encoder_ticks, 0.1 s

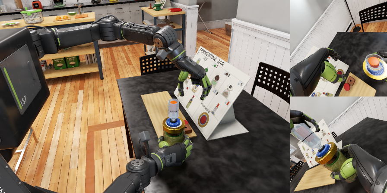R joints 41 34 -79 92 132 18 2, 519 19 90, 18 95 -27, 98 -18 0, 69, tips 15 6 125, 21 89 126, 4 90 126, -12 91 122, -28 87 109. L joints 90 32 -90 83 74 -56 30, 604 88 226, -1 -2 -100, -89 46 0, 58, tips 15 -10 125, 24 -83 125, 6 -83 125, -9 -40 66, -21 -39 60. Torso joints 396. Base. Camera 390 -559 610, 6 87 -50, 99 -10 -7
2518,2437,1153,3092,3554,2248,2065,69,15,6,125,21,89,126,4,90,126,-12,91,122,-28,87,109,3071,2411,1023,2998,2886,1409,2387,58,15,-10,125,24,-83,125,6,-83,125,-9,-40,66,-21,-39,60,396,0,0,2048

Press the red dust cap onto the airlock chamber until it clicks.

2520,2438,1152,3094,3555,2249,2064,55,14,33,122,20,76,126,4,81,125,-12,87,122,-28,88,109,3029,2398,1016,2902,2894,1463,2314,58,15,-10,125,23,-83,125,6,-83,125,-10,-40,66,-21,-39,60,394,0,0,2048
